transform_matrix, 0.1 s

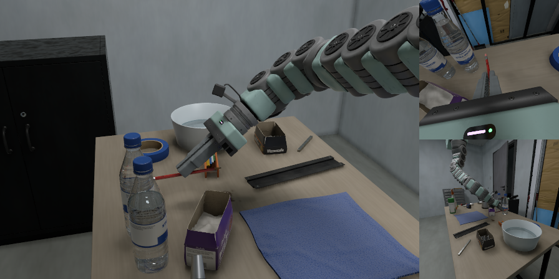R 622 214 852, -4 78 -62, 100 6 0, 6. Base. Camera -131 337 1284, 88 -21 -43, -24 -97 -1
matrix: -0.036 0.998 -0.045 0.622 0.621 0.058 0.781 0.214 0.783 0.001 -0.622 0.852; gripper: 0.006
base: 0.000 0.000 0.000

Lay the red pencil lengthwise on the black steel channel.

matrix: -0.037 0.998 -0.044 0.621 0.622 0.057 0.781 0.214 0.783 0.001 -0.623 0.881; gripper: 0.000
